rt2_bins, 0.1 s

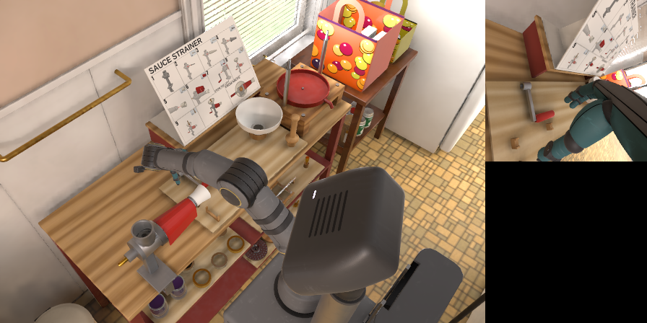R 566 -40 189, -16 -10 -98, 54 -84 -1, 74, tips 12 -4 104, 17 82 105, 4 82 105. Base. Camera -102 424 1220, 42 -47 -78, -74 -67 1

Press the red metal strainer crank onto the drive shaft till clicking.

0 135 118 115 130 122 108 22 128 128 128 128 128 128 128 128 128 128 128 128
